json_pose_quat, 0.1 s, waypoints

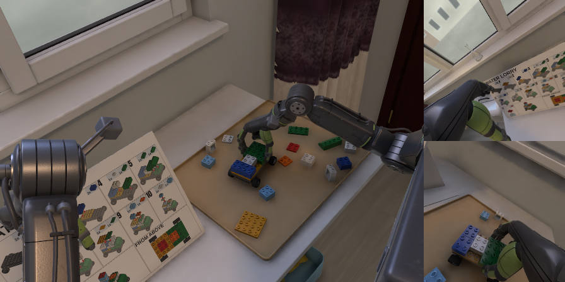R 494 -303 59, 0 22 -97, 100 -5 -1, 57, tips 15 8 124, 24 80 125, 6 80 125, -10 43 56, -22 42 51. L 532 248 366, 0 0 -100, -100 0 0, 96, tips 15 12 123, 21 -106 124, 4 -106 125, -13 -107 122, -28 -104 102. Base. Camera 116 385 835, 45 -59 -67, -84 -53 -9
{"right": {"position": [0.494, -0.303, 0.059], "rotation": [0.082, -0.721, -0.684, -0.076], "gripper": 0.057, "thumb": [0.015, 0.008, 0.124], "index": [0.024, 0.080, 0.125], "middle": [0.006, 0.080, 0.125], "ring": [-0.010, 0.043, 0.056], "little": [-0.022, 0.042, 0.051]}, "left": {"position": [0.532, 0.248, 0.366], "rotation": [0.001, 0.707, -0.707, -0.001], "gripper": 0.096, "thumb": [0.015, 0.012, 0.123], "index": [0.021, -0.106, 0.124], "middle": [0.004, -0.106, 0.125], "ring": [-0.013, -0.107, 0.122], "little": [-0.028, -0.104, 0.102]}, "base": [0.000, 0.000, 0.000]}

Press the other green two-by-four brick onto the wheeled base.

{"right": {"position": [0.494, -0.296, 0.059], "rotation": [0.079, -0.722, -0.684, -0.070], "gripper": 0.043, "thumb": [0.019, 0.047, 0.116], "index": [0.022, 0.060, 0.121], "middle": [0.006, 0.063, 0.120], "ring": [-0.010, 0.042, 0.057], "little": [-0.021, 0.042, 0.051]}, "left": {"position": [0.533, 0.248, 0.366], "rotation": [0.001, 0.707, -0.707, 0.000]}, "base": [0.000, -0.001, 0.000]}
